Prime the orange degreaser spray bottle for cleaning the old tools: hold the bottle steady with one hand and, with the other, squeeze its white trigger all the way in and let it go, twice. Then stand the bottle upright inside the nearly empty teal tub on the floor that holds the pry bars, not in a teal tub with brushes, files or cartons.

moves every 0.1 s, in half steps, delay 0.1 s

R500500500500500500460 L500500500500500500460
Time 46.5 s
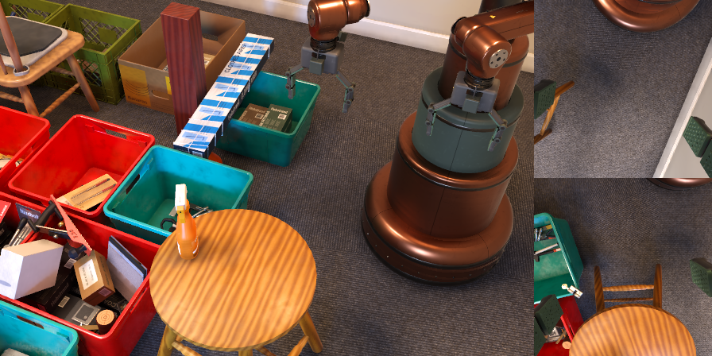C546 R534754562500600500592500462138e529650643 L619754526500600500592500462138e692677573

R489490493498498500460 L488490495495504506460
R472476481496496502460 L471476489491510511460
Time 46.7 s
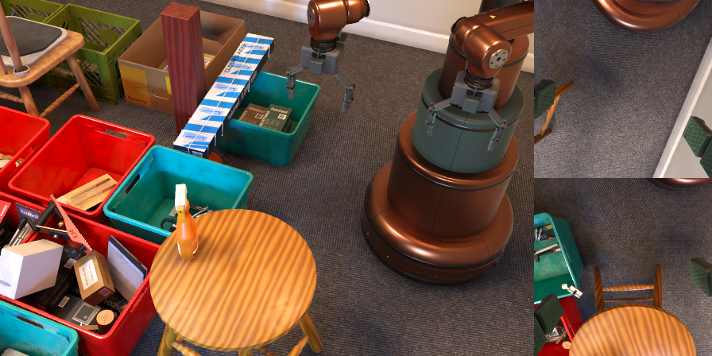C546 R534754562500600500592500462134e529650643 L619754526500600500592500462136e692677573

R448454464492492501460 L452458481484516520460
R429440452490490501460 L436446475481522526460
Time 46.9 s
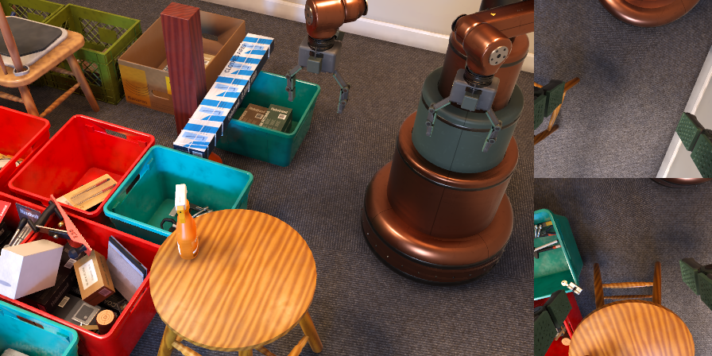C546 R531752560500600499593500463118e528650643 L616751524496600497591502459121e693677573

R416428443488488503460 L427438472477524530465
R410422440486486502465 L423436470476526532500
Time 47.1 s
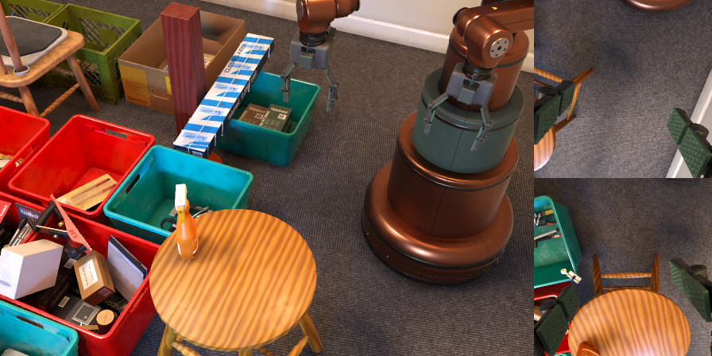C546 R525746556500600495594499466100e525647642 L610747522488599492588507453103e694677573

R408420438486486502500 L423436472476526532500
R406420438484486502500 L425436470476526532500
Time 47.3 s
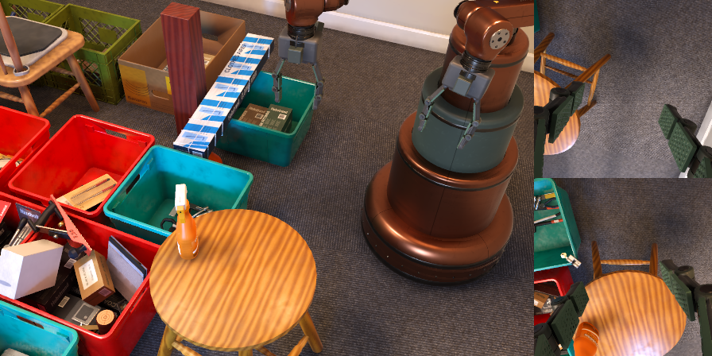C546 R517740551499600491596498470082e521643640 L603741520478597486583511445085e695677572

R406420438486486502500 L423434472476526534500
R406420438486486502500 L423434472474526533500
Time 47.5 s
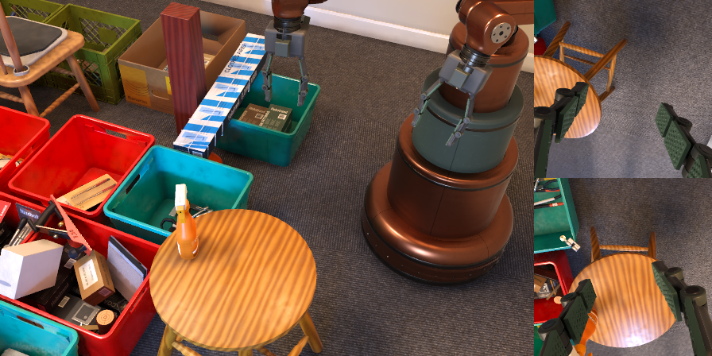C546 R508733546499599486597498474070e517638639 L597735517468593481577514438082e696677571

R406420436486486502500 L425434472474526533500
R408420438486486502500 L425434472474526533500
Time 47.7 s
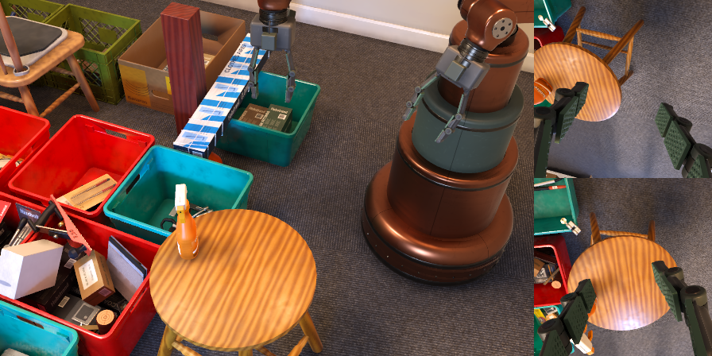C546 R500726540499598482598497479070e514634637 L590730515458588477571516431082e697677569

R408420440486486502500 L423434472476526534500
R408418438484486502500 L425434472476526532500
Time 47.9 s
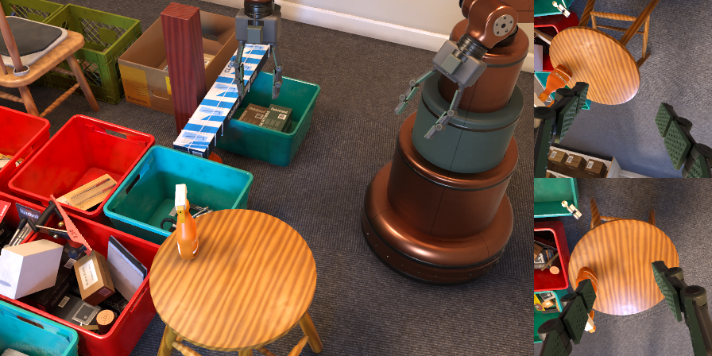C546 R492719535499598478599497483070e512630634 L583724512448581475563518425082e698677566

R406420438486486502500 L425434472476526532500
R406420438486488502500 L425434472476526532500
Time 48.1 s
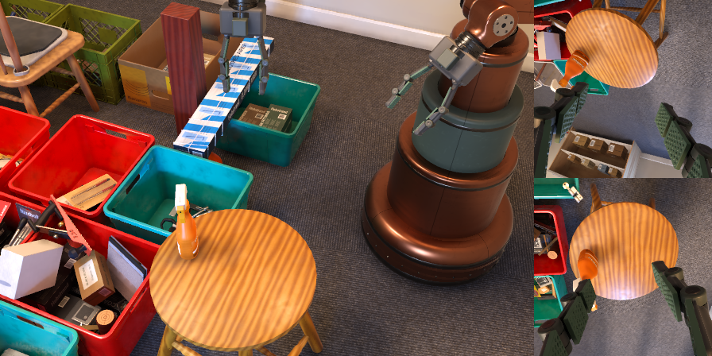C546 R484712529500596473599497488070e510627631 L577718510438574474556517419082e698677563

R408420438486488502500 L425434472476526534500
R408420438486488502500 L425434472476526534500
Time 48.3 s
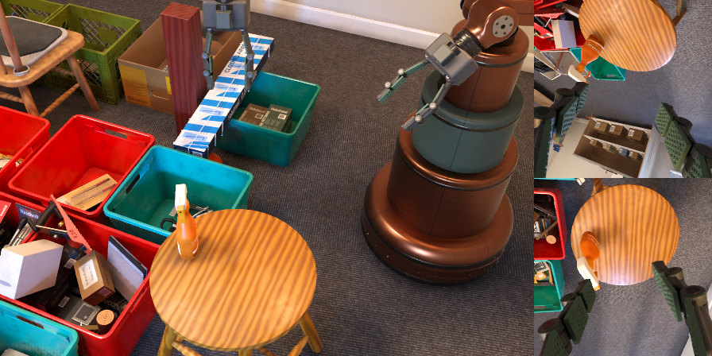C546 R476706524501595470600497492070e508624627 L570713507430566474548516414082e698676559

R408420438483486504500 L425434472476526534500
R408420438485486504500 L425432472474526533500
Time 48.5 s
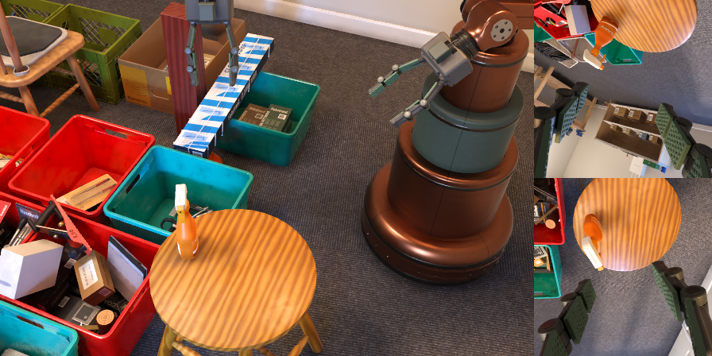C546 R468699519501594465600497496070e507621622 L563707505422557475539514409082e698675555

R408420438485486504500 L425434472474526531500
R408420438485486504500 L426434474476526532500
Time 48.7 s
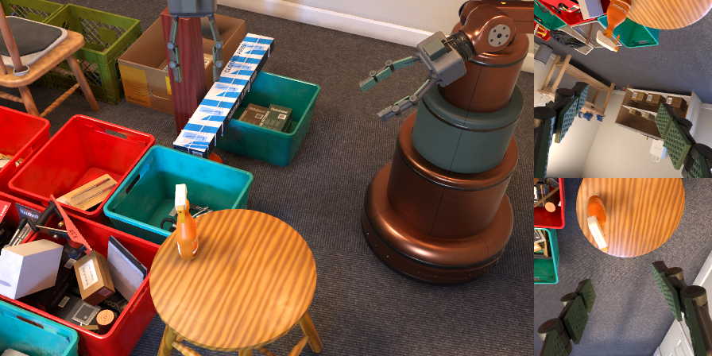C546 R460692513502592461600498500070e506619616 L557701502415547478531511405082e696674549

R416426443486488502500 L430438474479524530500
R427436450488490503500 L438444477481522528500
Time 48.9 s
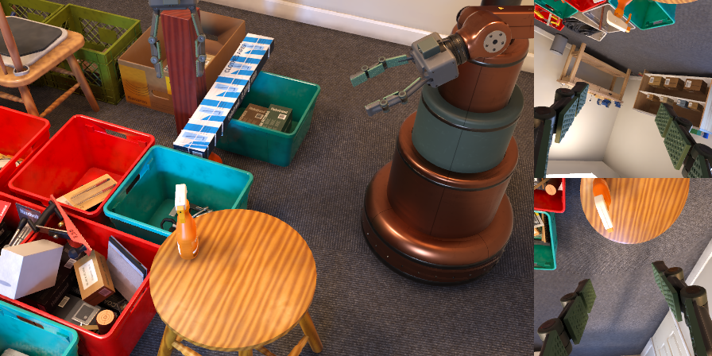C546 R452685508503590457600499505070e506616608 L550696500409538481523506403082e694671543

R447454466492494503500 L456460483486516521500
R472476483
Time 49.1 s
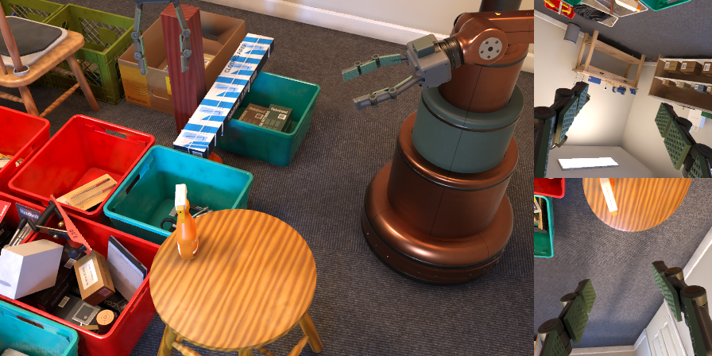C546 R446680503505589454600499508070e506613599 L544691498406529485516502401082e692668537

hold
hold
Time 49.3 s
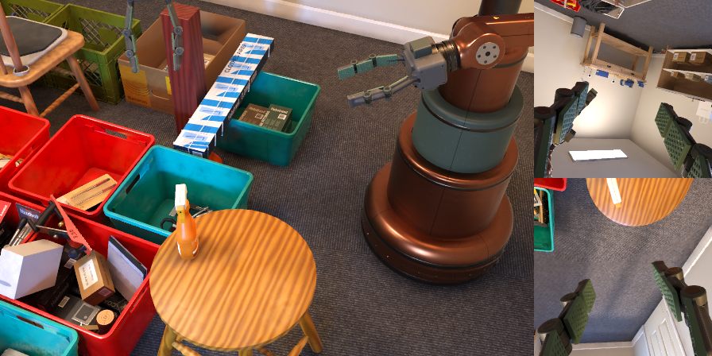C546 R444678502505588453600500509070e507610593 L543689497404526487514500401082e690666533

R500498502
R500500500500500500500
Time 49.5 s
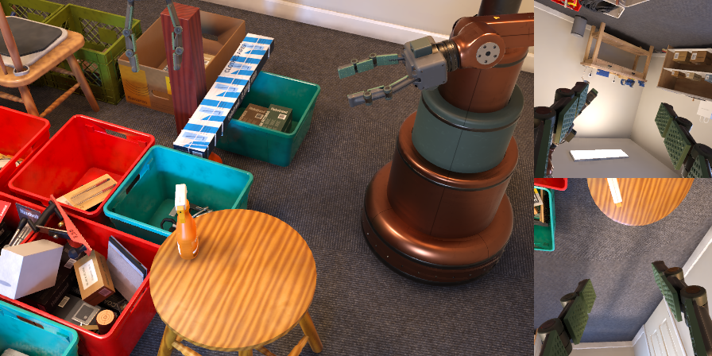C546 R444678502504588453600500509070e507610593 L543689498404526487513500401082e691666533

R500502500 L500502500
R500508500e500508496 L500508500e500506496
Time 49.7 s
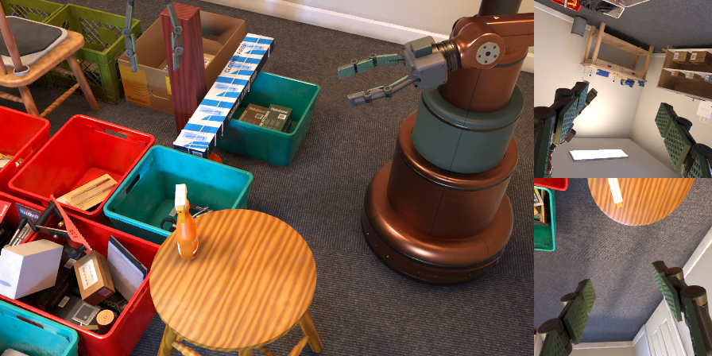C546 R443678502504588453600500509070e507610593 L543689497404526487514500401082e691666533

R502516502e502522498 L502516500e501516494
R502528500e502538498 L502528500e503528494
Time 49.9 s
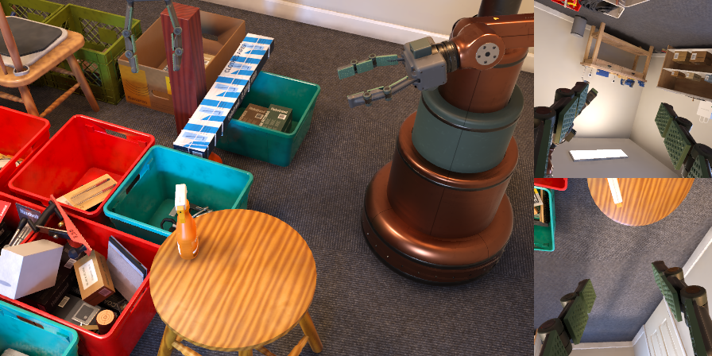C546 R443679502504588453600500509070e507610593 L543690498404526487514500401082e690666533

R502538500e502548498 L502538500e500540498
R500546498e502556496 L500546500e500548500
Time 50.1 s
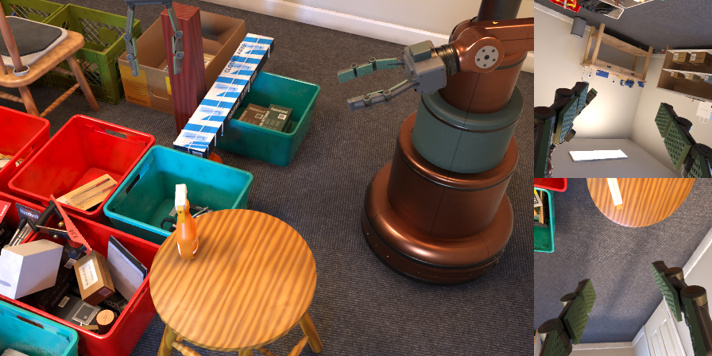C546 R443681502504588453600500509070e508613593 L543693497404526487514500401082e691668533

R500554500e504562496 L500556500e498554502
R500564500e505566492 L500564500e498556504
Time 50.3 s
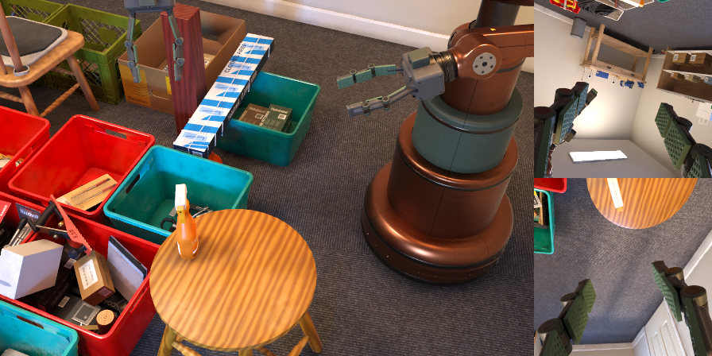C546 R443686502504588453600500509070e508618592 L543697497404526487514500401082e691672533

R502564500e505564494 L500564500e498556504
R500558500e502560498 L502558500e500554502
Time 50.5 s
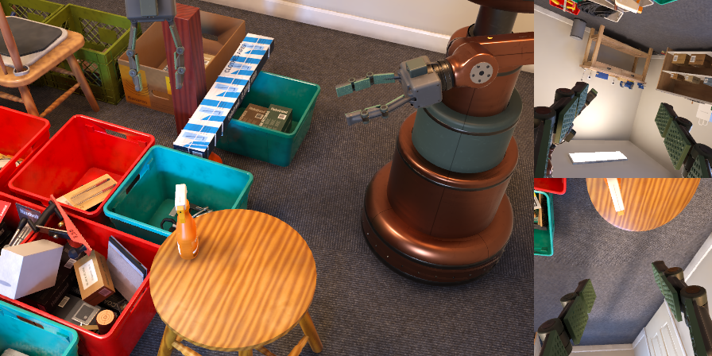C546 R443691502504588453600500509070e508623592 L543703497404526487514500401082e690677533

R500550500e500558500 L502550500e500552500
R502546500e498556502 L502546500e502552498
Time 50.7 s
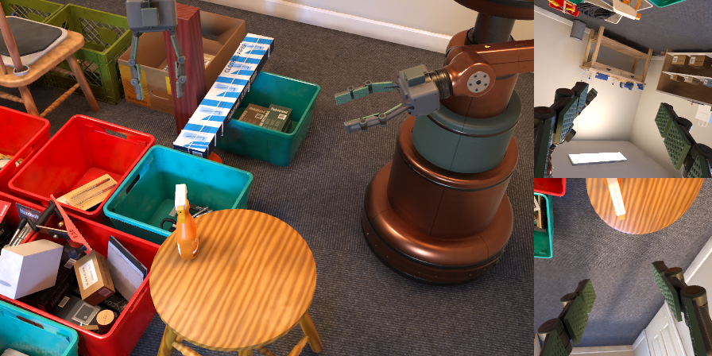C546 R443696502504588453600500509070e509629591 L543708497404526487514500401082e690682533

R502548500e500556502 L500548500e500552498
R502548500e498556502 L500548500e500552498
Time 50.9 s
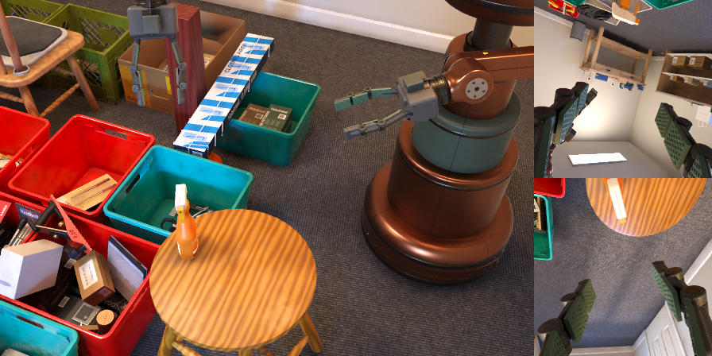C546 R444701502504588453600500509070e509634591 L543712498404526487514500401082e691686533

R500548500e498554502 L500548500e500552498
R502552500e498556500 L502550500e500554500
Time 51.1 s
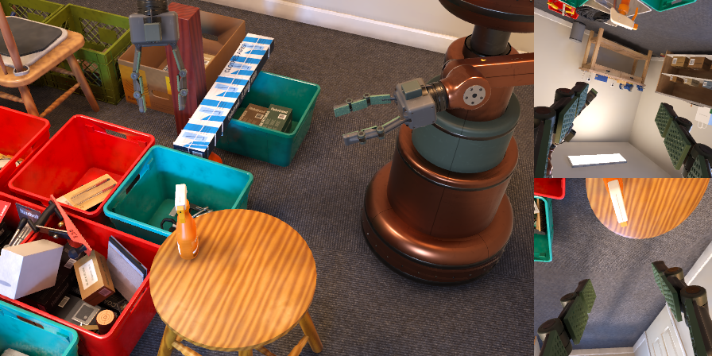C546 R443705502504588453600500509070e508639592 L543716497404526487514500401082e690690533

R500550500e498556502 L502550500e500554500
R500550500e498558502 L502550500e500554500
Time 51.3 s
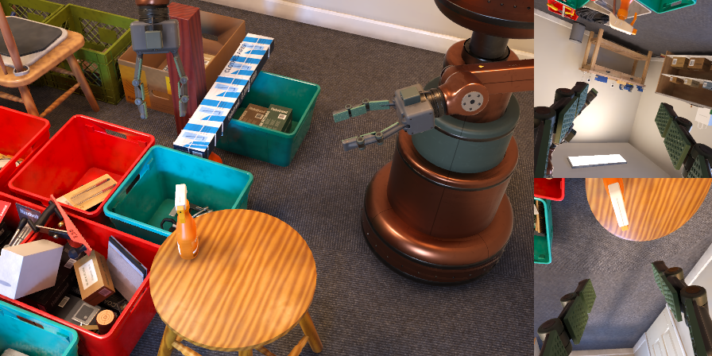C546 R443709502504588453600500509070e508643592 L543721497404526487514500401082e690695533

R500548500e498556502 L500548500e500554498
R502548500e498556504 L500548500e500554498
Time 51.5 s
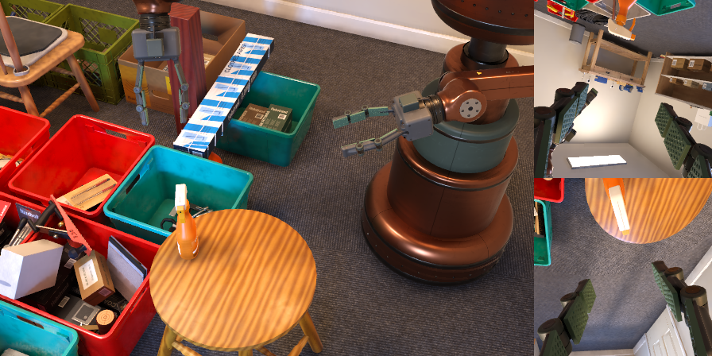C546 R443714502504588453600500509070e508648592 L543725498404526487514500401082e691700533

R502552500e498558502 L500552500e500554500
R502550500e498558502 L502552500e500554500
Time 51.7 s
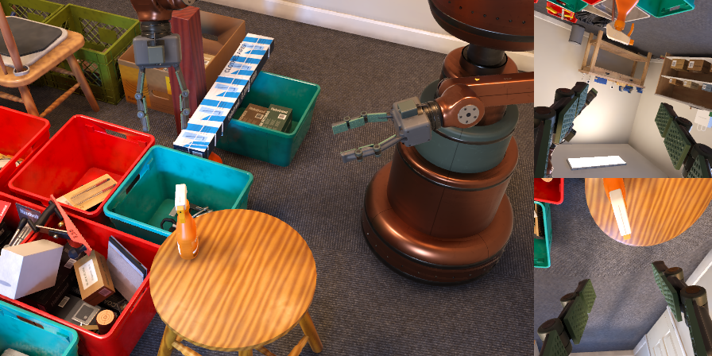C546 R443718502504588453600500509070e508653592 L543729497404526487514500401082e691704533

R500550500e498556502 L502550500e500554500
R500548500e496554504 L502546500e502554498
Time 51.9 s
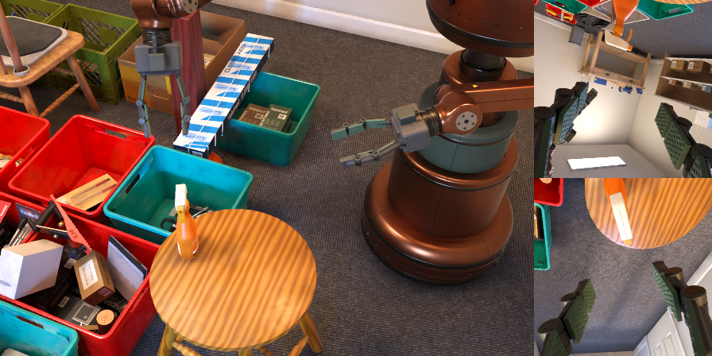C546 R443723502504588453600500509070e508658593 L543734497404526487514500401082e691709533

R500548502e496556504 L500548500e500556498
R502546500e495558506 L500548500e500556498
